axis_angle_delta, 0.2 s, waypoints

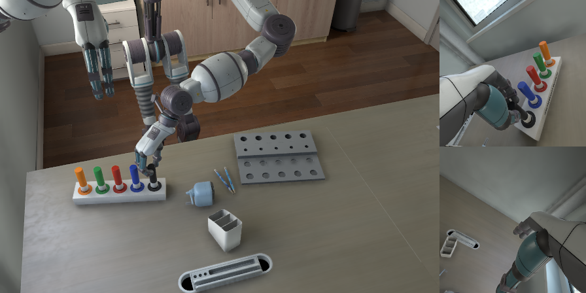R 730 -338 1369, 0 0 -100, 99 -17 0, 119, tips 21 -14 152, 30 130 154, 6 130 155. L 616 -238 889, 3 -4 -100, -48 88 -5, 16, tips 22 -39 152, 34 -74 154, 9 -75 154. Camera 1579 -429 1932, -64 30 -70, 41 91 1

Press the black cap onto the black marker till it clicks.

right position: 0.1 0.0 -0.1; rotation: 0.12 0.99 0.09 0.1
left position: 0.0 0.0 0.0; gripper: 0.2; thumb: 0.0 -0.5 -0.1; index: 0.0 0.2 -0.1; middle: 0.0 0.3 -0.1
